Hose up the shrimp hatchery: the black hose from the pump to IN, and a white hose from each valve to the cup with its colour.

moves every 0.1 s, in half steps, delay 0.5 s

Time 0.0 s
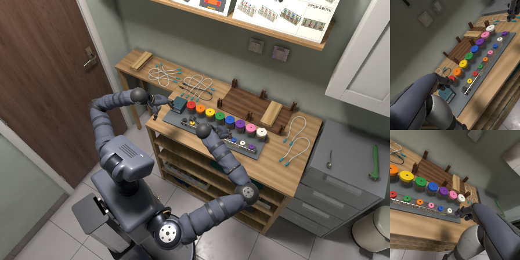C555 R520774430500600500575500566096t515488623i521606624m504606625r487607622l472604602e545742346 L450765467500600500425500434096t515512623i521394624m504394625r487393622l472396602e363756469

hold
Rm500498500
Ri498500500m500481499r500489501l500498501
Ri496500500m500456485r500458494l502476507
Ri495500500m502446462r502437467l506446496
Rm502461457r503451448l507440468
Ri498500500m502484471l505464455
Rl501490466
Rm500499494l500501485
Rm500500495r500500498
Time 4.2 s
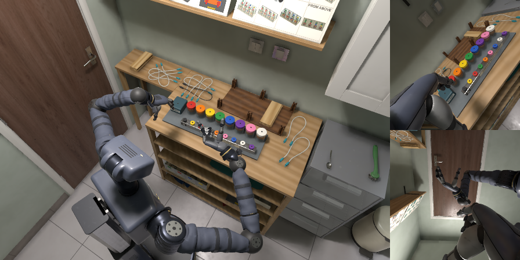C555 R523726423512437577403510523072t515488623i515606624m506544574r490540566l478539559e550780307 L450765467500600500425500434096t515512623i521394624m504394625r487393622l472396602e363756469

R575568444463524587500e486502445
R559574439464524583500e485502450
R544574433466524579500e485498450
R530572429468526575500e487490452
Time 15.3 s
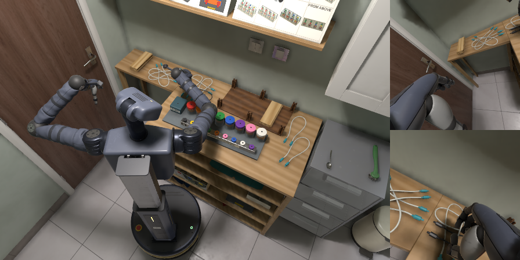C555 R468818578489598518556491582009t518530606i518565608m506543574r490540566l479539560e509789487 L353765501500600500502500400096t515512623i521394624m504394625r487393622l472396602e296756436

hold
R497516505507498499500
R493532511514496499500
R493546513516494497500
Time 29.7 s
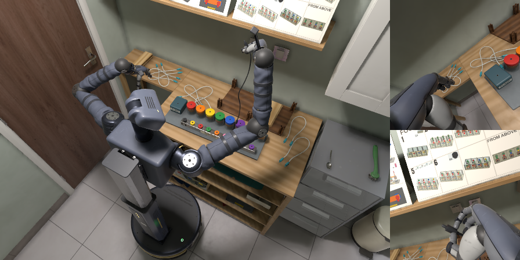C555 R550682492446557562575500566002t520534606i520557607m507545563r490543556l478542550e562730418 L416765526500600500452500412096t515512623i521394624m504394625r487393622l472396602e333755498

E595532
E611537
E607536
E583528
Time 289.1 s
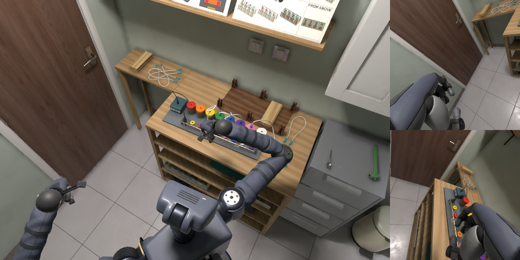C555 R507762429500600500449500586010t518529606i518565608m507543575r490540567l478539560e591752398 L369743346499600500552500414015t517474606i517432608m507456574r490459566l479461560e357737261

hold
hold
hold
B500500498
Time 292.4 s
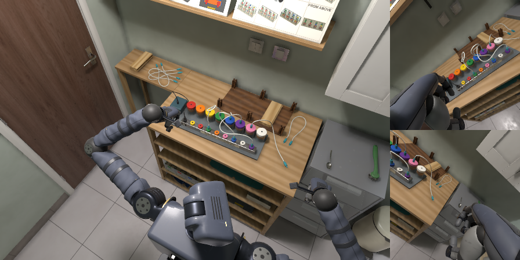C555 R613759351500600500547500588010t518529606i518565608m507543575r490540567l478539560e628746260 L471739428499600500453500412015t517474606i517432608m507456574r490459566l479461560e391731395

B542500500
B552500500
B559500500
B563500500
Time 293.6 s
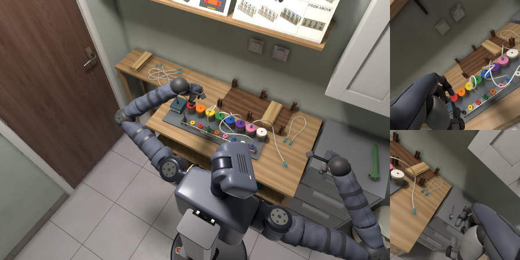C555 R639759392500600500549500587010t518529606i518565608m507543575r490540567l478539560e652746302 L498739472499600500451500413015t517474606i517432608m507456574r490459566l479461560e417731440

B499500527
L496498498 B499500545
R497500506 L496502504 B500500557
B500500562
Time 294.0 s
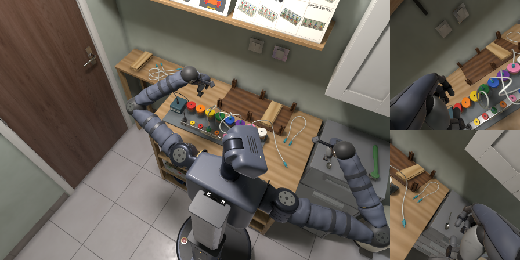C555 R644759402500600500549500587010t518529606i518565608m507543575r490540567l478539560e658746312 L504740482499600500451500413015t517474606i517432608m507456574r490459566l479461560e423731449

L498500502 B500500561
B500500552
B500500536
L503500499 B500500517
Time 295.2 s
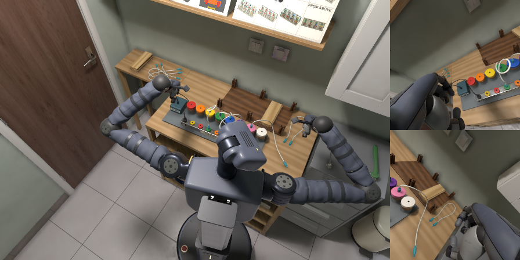C555 R625759433500600500524500597010t518529606i518565608m507543575r490540567l478539560e663746350 L469739471499600500476500403015t517474606i517432608m507456574r490459566l479461560e399731418

E513505
E539515
E574529
E605541
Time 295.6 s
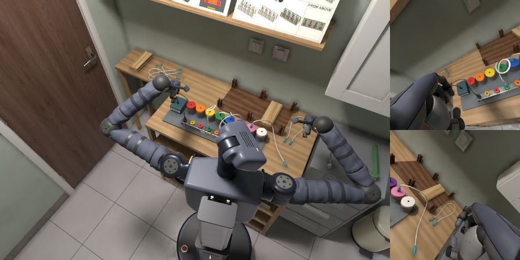C555 R625759432500600500524500597010t518529606i518565608m507543575r490540567l478539560e663746350 L468739471499600500476500403015t517474606i517432608m507456574r490459566l479461560e399731418

E625548
E629550
E616545
E587534
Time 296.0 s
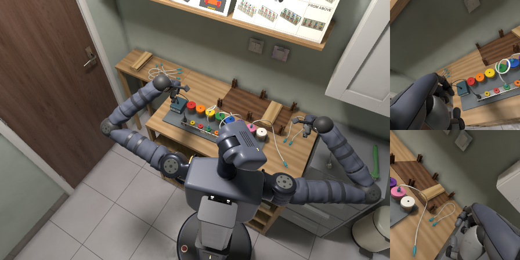C555 R625759432500600500524500597010t518529606i518565608m507543575r490540567l478539560e663746350 L468739471499600500476500403015t517474606i517432608m507456574r490459566l479461560e399731418

E551520
hold
hold
hold
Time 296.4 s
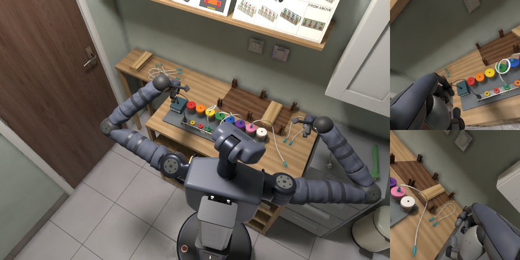C555 R625759432500600500524500597010t518529606i518565608m507543575r490540567l478539560e663746350 L469739471499600500476500403015t517474606i517432608m507456574r490459566l479461560e399731418

hold
hold
hold
R500508500501490502500
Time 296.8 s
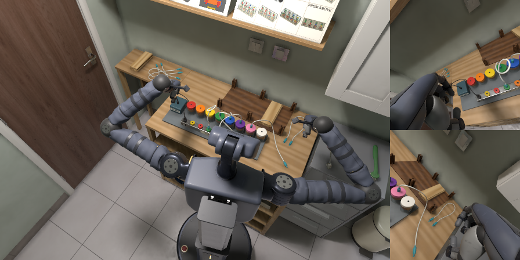C555 R625759432500600500524500597010t518529606i518565608m507543575r490540567l478539560e663746350 L468739471499600500476500403015t517474606i517432608m507456574r490459566l479461560e399731418

R498520501501478502500
R498530501501466504500
R498540501500456504500
R498550501500448506500
R496558501500440506500
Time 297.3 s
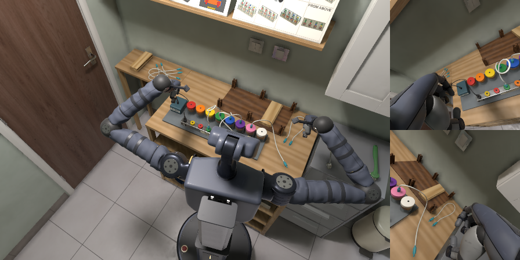C555 R625760432500600500521500598010t518529606i518565608m507543575r490540567l478539560e663746349 L468739471499600500476500403015t517474606i517432608m507456574r490459566l479461560e399731418

R494562502499436507500
R495564504499436507500
R495566504499436507500
R494566502498434505500
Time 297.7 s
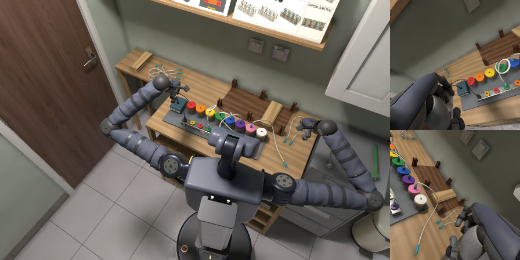C555 R624769433496600499485500599010t518529606i518565608m507543575r490540567l478539560e662745341 L468739471499600500476500403015t517474606i517432608m507456574r490459566l479461560e399731418

R492566501495434504500
R492566501495434504500
R493568503495434504500
R493566503494434502500
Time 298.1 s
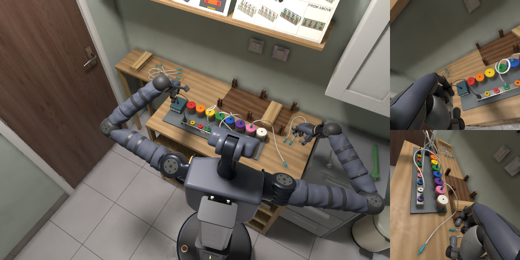C555 R623781433492600495446500584010t518529606i518565608m507543575r490540567l478539560e662747341 L468739471499600500476500403015t517474606i517432608m507456574r490459566l479461560e399731418

R494566500494436500500e491536575
R494566500494436500500e488534572
R492564501494436500500e483536571
R491564499494438500500
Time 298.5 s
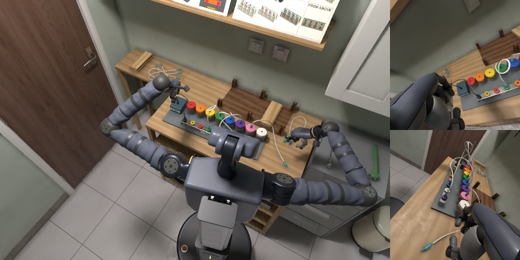C555 R621796433493599488413499550010t518529606i518565608m507543575r490540567l478539560e662754353 L468739471499600500476500403015t517474606i517432608m507456574r490459566l479461560e399731418

R494566500495446498500
R496566500495456498500
R497558499497474499500
R497546499499488498500
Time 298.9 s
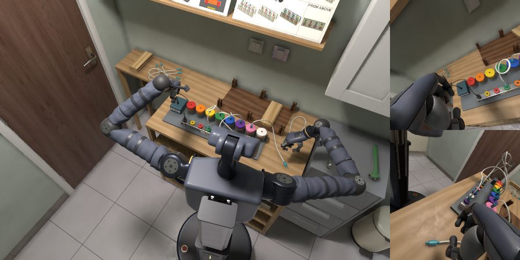C555 R620811433500598481400499498010t518529606i518565608m507543575r490540567l478539560e660763368 L468739471499600500476500403015t517474606i517432608m507456574r490459566l479461560e399732418

R499526498
R500508500
hold
hold
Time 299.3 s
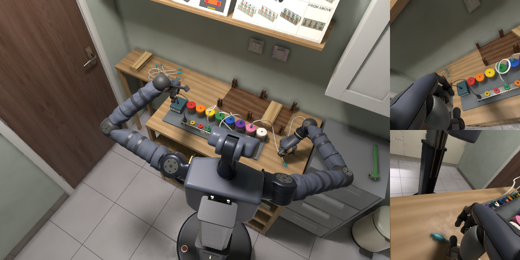C555 R619825433506598479404500472010t518529606i518565608m507543575r490540567l478539560e656770378 L468739471499600500476500403015t517474606i517432608m507456574r490459566l479461560e399731418

R502514495
R504530490501500502500
R507540486
R506540487
R504534490
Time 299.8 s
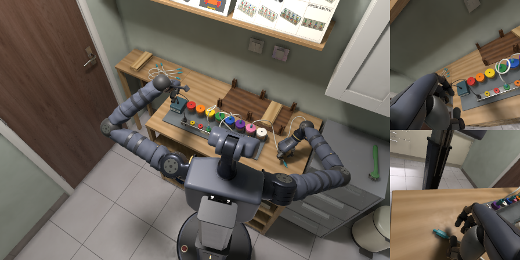C555 R619827433507598479404500471010t518529606i518565608m507543575r490540567l478539560e655771379 L468739471499600500476500403015t517474606i517432608m507456574r490459566l479461560e399731418

R502524495
R499514498
hold
hold
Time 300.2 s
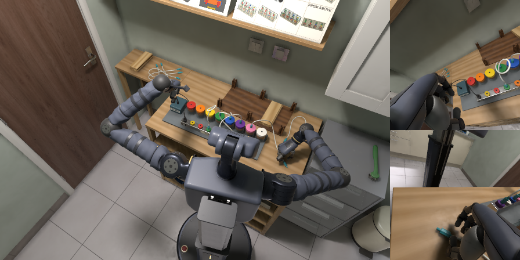C555 R620834431506598479404499471010t518529606i518565608m507543575r490540567l478539560e655773377 L469739471499600500476500403015t517474606i517432608m507456574r490459566l479461560e399731418

hold
Rt500505500i500495500
hold
Ri500495500
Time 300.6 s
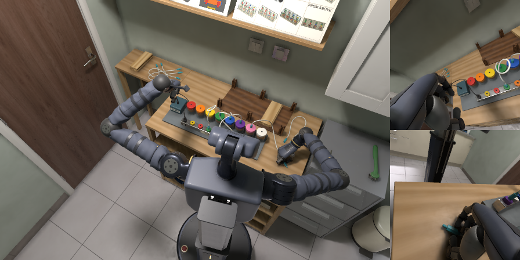C555 R620838430506598479404499471010t518529606i518565608m507543575r490540567l478539560e655774376 L468739471499600500476500403015t517474606i517432608m507456574r490459566l479461560e399731418

Ri501495500
Rt500498500i500499500
Rt500504497i501494497m500500498r500500498l501500498
R498498501t501512493i502489492m500500497r500500497l501500497
R494480502503500501500t502517490i503485490m500500497r500500497
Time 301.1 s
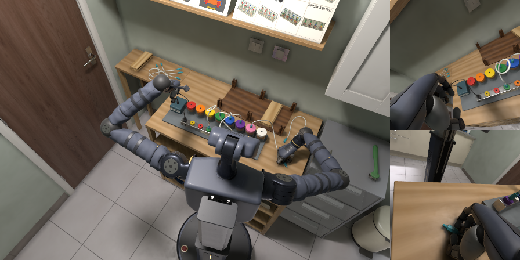C555 R620838430506598479404499471003t518533607i518560608m507543575r490540567l478539560e655774376 L468739471499600500476500403015t517474606i517432608m507456574r490459566l479461560e399731418

R489460504505500502500t502515492m500500497r500500497l501500497
R477444507512502504500t502516492i503484492m500500497r500500497e513474484
R461434511522506506500m500500497r500500497l501500498e515470479
R448428516529508508500t502516491i503484491m500500497r500500497l500500498
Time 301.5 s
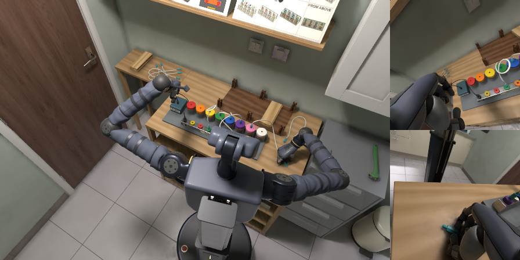C555 R620837430506598479404500471001t518534605i519558607m507543573r490540565l479539558e655774376 L468739471499600500476500403015t517474606i517432608m507456574r490459566l479461560e399732418

R440428518532508509500i503484490m500500497l500500498
R437430519534508510500m500500497r500501497l500500498
R433432521536508509500
R431436521536508509500m500501497l500501498
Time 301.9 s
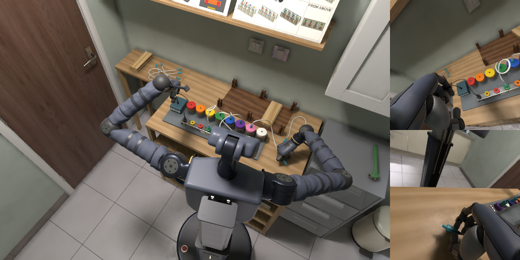C555 R615827432503599489404500473000t518535606i519557608m507543569r490540561l479539555e657770374 L469739471499600500476500403015t517474606i517432608m507456574r490459566l479461560e399731418

R428438520538508508500r499501498
R428440520537508507500
R427442523537508507500
R424446524536506505500m500501499r500502499l500501500e497496520
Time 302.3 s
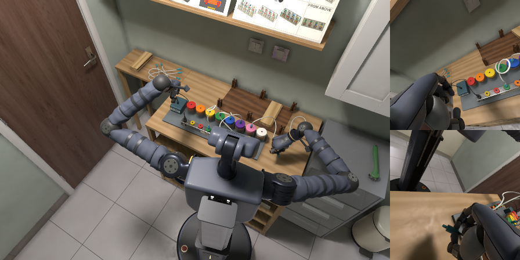C555 R600810438497599517402500479000t518535606i518557608m507543565r490541558l479539553e659766369 L469739471499600500476500403015t517474606i517432608m507456574r490459566l479461560e399731418

R419450524536504503500
R417454525535502501500
R415460525533502502500
R414464526530500501500
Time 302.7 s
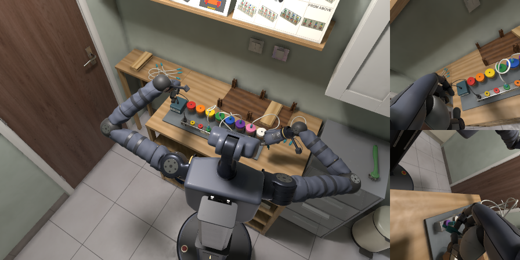C555 R586799443494592540401501484001t518535606i518557608m507544563r490541556l479540551e659765369 L468739471499600500476500403015t517474606i517432608m507456574r490459566l479461560e399731418

R412468527529498497500
R410474528528496495500
R407478527526496496500
R407484527524494495500
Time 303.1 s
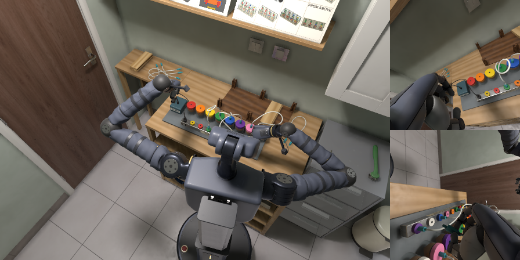C555 R569788449495579561401503487001t518535606i518557608m507545562r490543556l478541551e656766379 L468739471499600500476500403015t517474606i517432608m507456574r490459566l479461560e399731418

R408488528521492494500
R408492528520490492500
R408496528519490493500
R405500527519492493500
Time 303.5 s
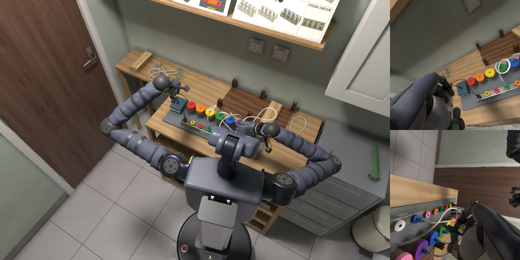C555 R550782455495565576401509486001t518535606i518557608m507545562r490543556l478541551e645771398 L469739471499600500476500403015t517474606i517432608m507456574r490459566l479461560e399731418

R405506525519496494500
R405516521522502495500
R413530514525510497500
R444546499524526501500
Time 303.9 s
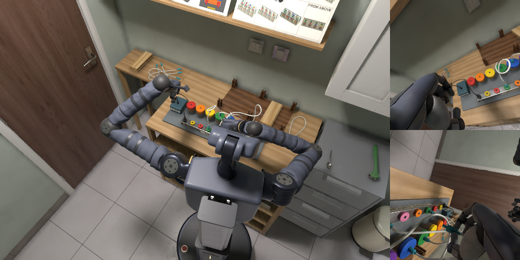C555 R527780463493552585403517481001t518535606i518557608m507545562r490543556l478541551e629773414 L468739471499600500476500403015t517474606i517432608m507456574r490459566l479461560e399731418

R479556485522538506500
R512560471519544510500
R536558466515546511500
R550556474515548509500
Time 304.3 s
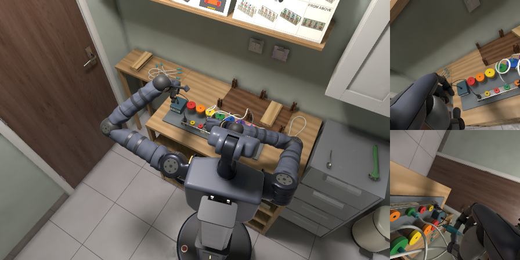C555 R508784467499538592403523489001t518535606i518557608m507545562r490543556l478541551e609778424 L468739471499600500476500403015t517474606i517432608m507456574r490459566l479461560e399731418

R557556486515548509500
R565554502515548509500e500542461
R572550518516546509500
R569540533513540506500
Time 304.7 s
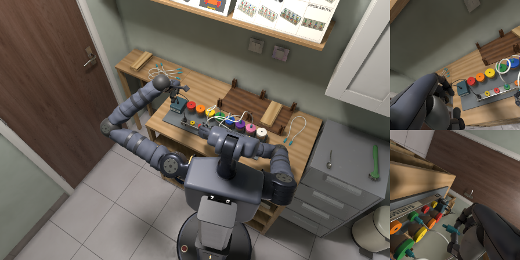C555 R511794463523528593403517519001t518535606i518557608m507545562r490543556l478541551e599795418 L468739471499600500476500403015t517474606i517432608m507456574r490459566l479461560e399731418

R564532541510530504500
R549520541508520503500
R534512531505514502500t502518490i504482489l500501500
R517504517
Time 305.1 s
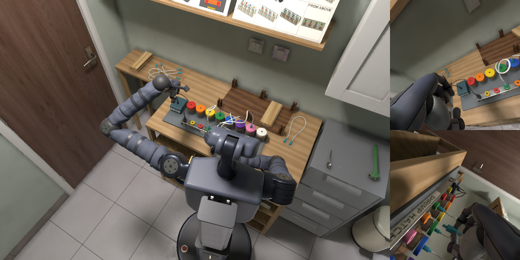C555 R525804463552521583415506552001t518535606i518557608m507545562r490543556l478541551e599805409 L468739471499600500476500403015t517474606i517432608m507456574r490459566l479461560e399731418

hold
hold
R500500500
hold
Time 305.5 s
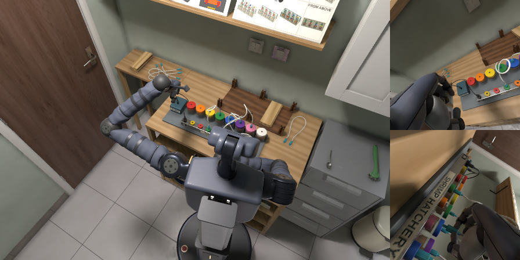C555 R537809470565518574425500566001t518535606i518557608m507545562r490543556l478542551e601806407 L468739471499600500476500403015t517474606i517432608m507456574r490459566l479461560e399731418

hold
hold
hold
R501512497503500503500
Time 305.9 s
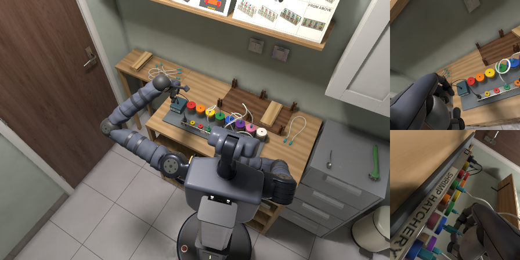C555 R537809471565518574425500566001t518535606i518557608m507545562r490543556l478542551e602806407 L468739471499600500476500403015t517474606i517432608m507456574r490459566l479461560e399731418

R500524496504500505500e503504492
R500528496
R499520498
R500512500
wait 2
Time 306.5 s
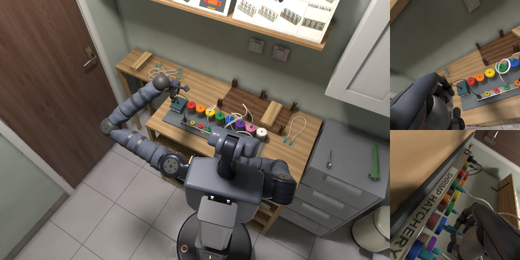C555 R537811471565518574425498567001t518535606i518557608m507545562r490543556l478542551e602807406 L468739471499600500476500403015t517474606i517432608m507456574r490459566l479461560e399731418

hold
R504510500t504524483i506477482
R506514500t504526482i506475481
R506518500
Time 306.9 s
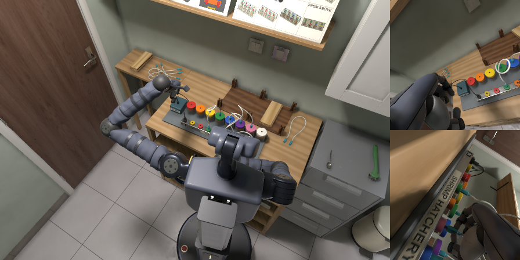C555 R537814470565518574425497566001t517535606i518557608m507545562r490543556l478542551e602807405 L468739471499600500476500403015t517474606i517432608m507456574r490459566l479461560e399731418

R507518501i506475480
R507522501
R509524501
R509528501
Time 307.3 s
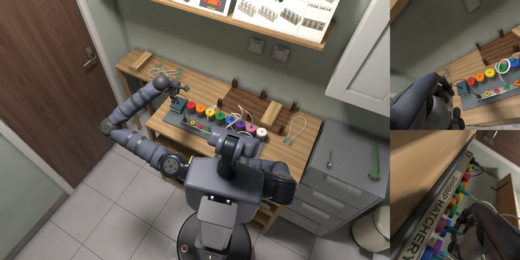C555 R537815470565518574425497566001t517535606i518557608m507545562r490543556l478542551e602807404 L468739471499600500476500403015t517474606i517432608m507456574r490459566l479461560e399731418

R509524501
hold
hold
hold
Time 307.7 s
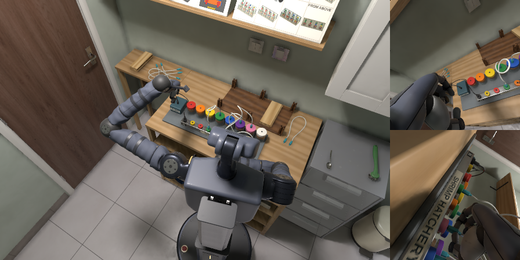C555 R538817470565518574425496566000t516536605i518558608m507545562r490543556l478542551e603808404 L468739471499600500476500403015t517474606i517432608m507456574r490459566l479461560e399731418

R504510500499500498500i506474480m500500501
R502502499502500499500t505516490i504482488m500499503r500499502l501499502
R500500500t504502499i501498496m500498507r500498506l501499503
R499502498t502491502i499509499m499500508r500496507l501498507
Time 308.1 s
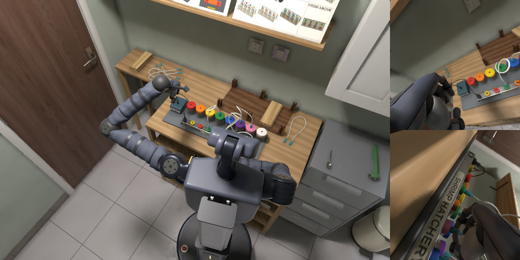C555 R538817470565518574425495566000t514537605i518558608m507545562r490543556l478542551e603808403 L468739471499600500476500403015t517474606i517432608m507456574r490459566l479461560e399731418

R494498485t502490502i499511500m499500506r500498507
R484492470t501489503i498511501m500500502e489506500
R472486453t500496500i499504501m500500502e480510497
R465482439500498500500i499500500m500499503r500501501l500499501e472514494
R454476428500494500500i500498500e462516492
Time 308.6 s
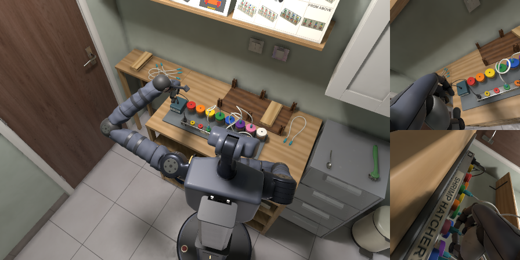C555 R538817470565517574425495566007t517532606i518563607m506544570r490540562l479540556e603808403 L469739471499600500476500403015t517474606i517432608m507456574r490459566l479461560e399731418

R444470432499488498500r500500501e460512497
R436466476499472498500e483490517
R433466527499454496500e513464538
R436470554498444494500e533448549
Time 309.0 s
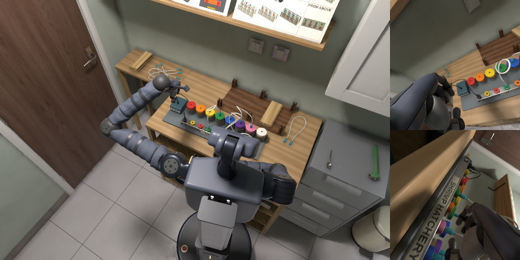C555 R531814459564517575424495565016t517525607i517569608m506543574r490540565l479539559e599810403 L468739471499600500476500403015t517474606i517432608m507456574r490459566l479461560e399731419

R441478558496446495500e537444548
R462496561497460497500e532454537
R483512561500476500500e526468522
R499520552
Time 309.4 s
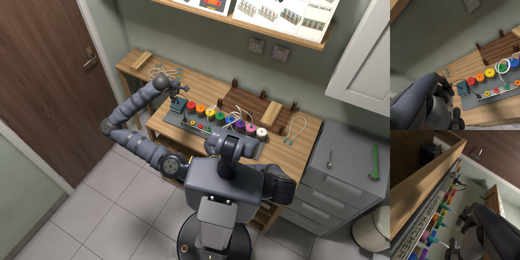C555 R516807457544516588411498545015t517525607i517568608m506543574r490540566l479539559e595809406 L468739471499600500476500403015t517474606i517432608m507456574r490459566l479461560e399731418

R505520539500496500500
R506514519
hold
hold
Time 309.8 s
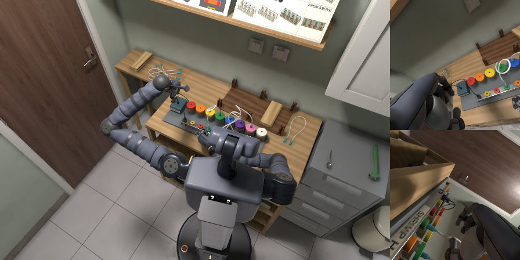C555 R509807470521516596402500522015t517525607i517568608m506543574r490540566l479539559e601800413 L468739471499600500476500403015t517474606i517432608m507456574r490459566l479461560e399732418

R500500500
R501502504
R503508512
R504514520498500501500
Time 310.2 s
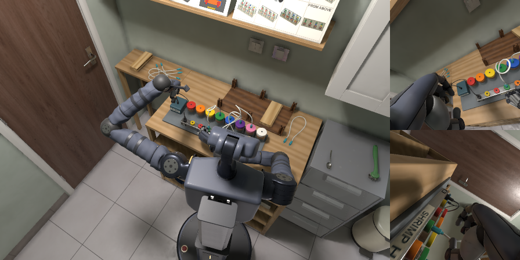C555 R509809473520517596402500521015t517525607i517568608m506543574r490540566l479539559e602799414 L468739471499600500476500403015t517474606i517432608m507456574r490459566l479461560e399731418

R505520524
R506520526
R505520528
R505516528
R506512526
